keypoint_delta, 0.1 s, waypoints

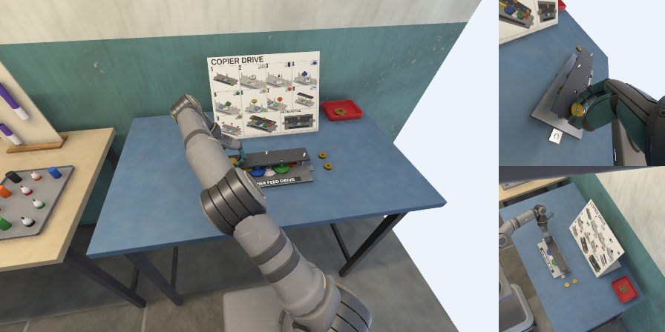R -54 500 495, 0 100 0, 100 0 -6, 23, tips 13 22 105, 20 58 105, 5 56 104. Base. Head -9 47. Camera 574, 0 73 69, 100 0 0

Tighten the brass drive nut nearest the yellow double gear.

R499500500501500473501500527t500497500i500504500m500505500 B499500500 E499499
